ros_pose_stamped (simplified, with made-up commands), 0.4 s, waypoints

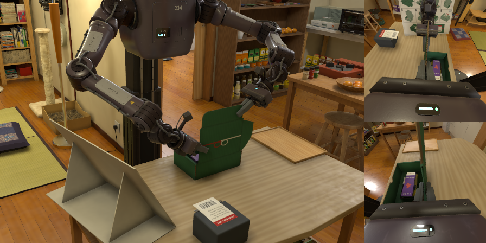R 504 -84 882, 0 87 -50, 100 -1 0, 7. L 510 65 993, -2 -82 -57, -100 1 2, 2. Base. Camera 1417 -823 1494, -75 53 -40, 56 83 3
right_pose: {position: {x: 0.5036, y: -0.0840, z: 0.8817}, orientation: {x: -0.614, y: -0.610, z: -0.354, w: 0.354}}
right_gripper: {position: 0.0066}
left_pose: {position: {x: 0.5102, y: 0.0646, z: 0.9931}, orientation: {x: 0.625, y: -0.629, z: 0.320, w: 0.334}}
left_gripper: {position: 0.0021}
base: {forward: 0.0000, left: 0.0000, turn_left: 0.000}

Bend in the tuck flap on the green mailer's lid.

right_pose: {position: {x: 0.5029, y: -0.0832, z: 0.8819}, orientation: {x: -0.616, y: -0.608, z: -0.355, w: 0.353}}
right_gripper: {position: 0.0046}
left_pose: {position: {x: 0.5038, y: 0.0639, z: 0.9902}, orientation: {x: 0.583, y: -0.663, z: 0.397, w: 0.253}}
left_gripper: {position: 0.0003}
